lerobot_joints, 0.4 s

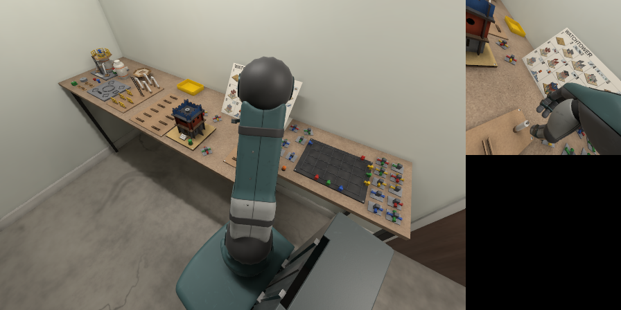R joints 52 25 114 3 0, 415 -423 106, 0 0 -100, 62 -79 0, 25, tips 15 27 125, 24 67 125, 6 67 125. Torso joints 643. Base. Head -45 50. Camera -6 118 732, 45 -45 -77, -71 -71 0
{"j1.pos": 51.5, "j2.pos": 25.3, "j3.pos": 114.2, "j4.pos": 3.4, "j5.pos": 0.3, "grip.pos": 26, "thumb_x.pos": 15.4, "thumb_y.pos": 26.7, "thumb_z.pos": 124.7, "index_x.pos": 24.0, "index_y.pos": 67.0, "index_z.pos": 125.3, "middle_x.pos": 6.4, "middle_y.pos": 66.9, "middle_z.pos": 125.3, "t1.pos": 642.5, "forward.pos": 0.0, "left.pos": 0.0, "turn_left.pos": 0.0, "pan.pos": -45.0, "tilt.pos": 50.1}

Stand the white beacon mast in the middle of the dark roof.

{"j1.pos": 51.9, "j2.pos": 25.5, "j3.pos": 114.4, "j4.pos": 2.9, "j5.pos": -0.1, "grip.pos": 27, "thumb_x.pos": 15.4, "thumb_y.pos": 26.7, "thumb_z.pos": 124.7, "index_x.pos": 23.7, "index_y.pos": 67.2, "index_z.pos": 125.2, "middle_x.pos": 6.4, "middle_y.pos": 67.2, "middle_z.pos": 125.3, "t1.pos": 642.6, "forward.pos": 0.0, "left.pos": 0.0, "turn_left.pos": 0.0, "pan.pos": -45.0, "tilt.pos": 50.1}
